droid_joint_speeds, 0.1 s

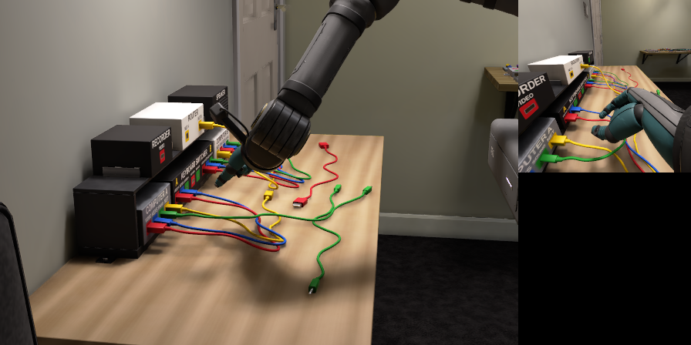R joints 17 68 40 93 69 -83 21, 576 -40 849, 70 -23 -68, -28 -96 4, 8, tips 12 25 104, 13 54 105, 5 36 60. Torso joints 580. Base. Camera 335 1009 1165, 17 -95 -28, -98 -17 -1

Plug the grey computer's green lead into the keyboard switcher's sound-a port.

[0.08, 0.04, 0.03, -0.02, 0.40, -0.35, 0.32, 0.90, 0.000, 0.000, 0.000, 0.000, 0.000, 0.000, 0.000, 0.000, 0.000, 0.000, 0.000, 0.000, 0.00]
